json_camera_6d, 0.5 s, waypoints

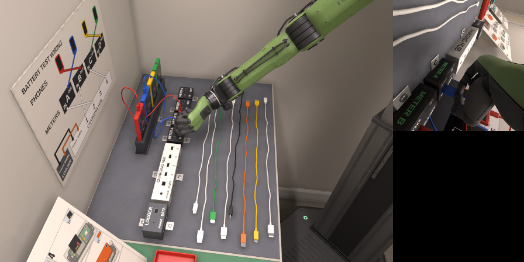R -78 -23 1073, -91 14 39, -14 77 -62, 0, tips 17 38 106, 20 52 108, 7 45 63, -10 43 56. Base. Camera 824, 0 -69 -73
{"arm": {"position": [-0.078, -0.023, 1.073], "rotation": [0.384, 0.620, 0.685, -0.144, 0.773, -0.618], "gripper": 0.000, "thumb": [0.017, 0.038, 0.106], "index": [0.020, 0.052, 0.108], "middle": [0.007, 0.045, 0.063], "ring": [-0.010, 0.043, 0.056]}, "base": [0.000, 0.000, 0.000]}

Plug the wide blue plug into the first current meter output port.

{"arm": {"position": [-0.074, -0.021, 1.079], "rotation": [0.394, 0.615, 0.682, -0.154, 0.776, -0.611], "gripper": 0.000, "thumb": [0.019, 0.049, 0.099], "index": [0.021, 0.040, 0.100], "middle": [0.007, 0.045, 0.063], "ring": [-0.010, 0.042, 0.056]}, "base": [0.000, 0.000, -0.001]}
